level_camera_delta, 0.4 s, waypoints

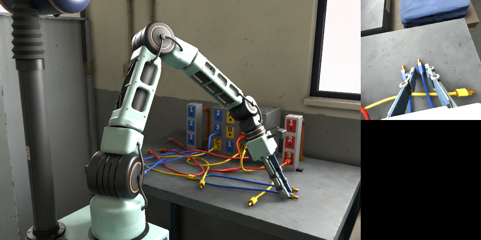R 322 447 982, 45 86 -23, -45 0 -89, 27. Base. Camera 474, 0 23 97, 100 0 0

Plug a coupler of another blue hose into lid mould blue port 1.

R500500500500500500473 B500500500
